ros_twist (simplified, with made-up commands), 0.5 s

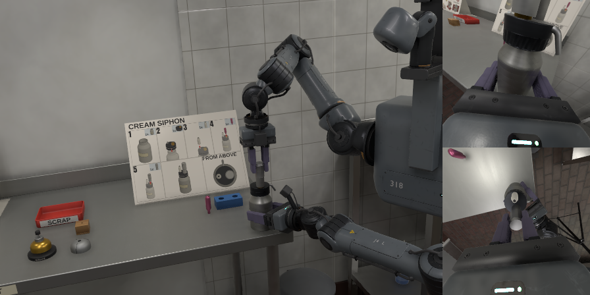R 281 -392 1048, -1 1 -100, -83 56 1, 26. L 272 -407 900, -1 -99 -14, -100 1 0, 70. Base. Camera 1165 421 1504, -64 -70 -31, -72 69 -8

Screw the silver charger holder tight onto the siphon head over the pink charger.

right_twist: {linear: {x: 0.001, y: -0.001, z: 0.000}, angular: {x: -0.01, y: 0.01, z: -2.03}}
right_gripper: {position: 0.000}
left_twist: {linear: {x: 0.000, y: 0.000, z: 0.000}, angular: {x: 0.00, y: 0.00, z: 0.00}}
left_gripper: {position: 0.060}
cmd_vel: {linear: {x: 0.000, y: 0.000}, angular: {z: 0.000}}
